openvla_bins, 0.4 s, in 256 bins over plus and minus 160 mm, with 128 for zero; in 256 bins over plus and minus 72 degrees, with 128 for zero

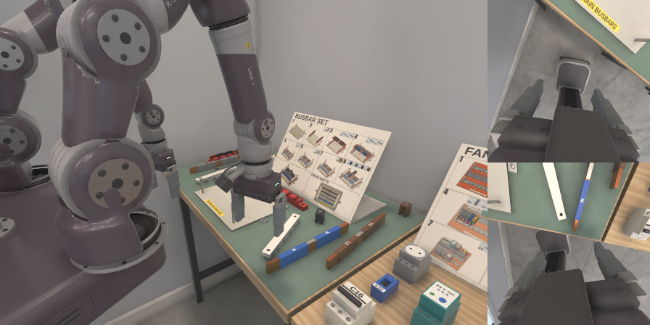R 33 134 596, 5 92 38, 81 18 -55, 94. L -241 78 791, 6 92 38, 81 18 -56, 94. Base. Camera 1361, -6 -92 -38

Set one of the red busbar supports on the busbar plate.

127 128 128 128 128 128 255 127 128 128 128 128 128 255 155 159 121
